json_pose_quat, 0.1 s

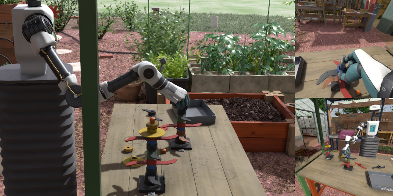R 606 -365 180, 31 39 -86, 79 -61 0, 16, tips 15 25 124, 15 67 126, 6 43 73, -10 41 65, -21 39 59. Base. Camera 190 -2082 788, 15 94 -31, 99 -15 1
{"arm": {"position": [0.606, -0.365, 0.180], "rotation": [0.113, -0.867, -0.425, -0.234], "gripper": 0.016, "thumb": [0.015, 0.025, 0.124], "index": [0.015, 0.067, 0.126], "middle": [0.006, 0.043, 0.073], "ring": [-0.010, 0.041, 0.065], "little": [-0.021, 0.039, 0.059]}, "base": [0.000, 0.000, 0.000]}

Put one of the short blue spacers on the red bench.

{"arm": {"position": [0.606, -0.365, 0.191], "gripper": 0.001, "thumb": [0.016, 0.041, 0.120], "index": [0.017, 0.051, 0.120], "middle": [0.006, 0.043, 0.071], "ring": [-0.010, 0.041, 0.063], "little": [-0.020, 0.040, 0.056]}}
